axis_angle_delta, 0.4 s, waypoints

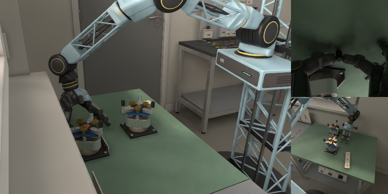R 819 71 16, -21 19 -96, -87 -49 10, 11, tips 0 -20 158, 30 96 175, 0 15 160, -30 94 177. Base. Camera 792 1020 562, -21 -89 -40, -98 22 2

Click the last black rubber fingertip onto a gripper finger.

position: 0.0 0.0 0.0; rotation: 0.73 -0.68 -0.05 0.2; gripper: 2.1; thumb: 0.0 -0.6 0.0; index: 0.0 0.4 -0.2; middle: 0.0 0.6 0.0; ring: 0.0 0.8 -0.4
base: 0.0 0.0 0.0
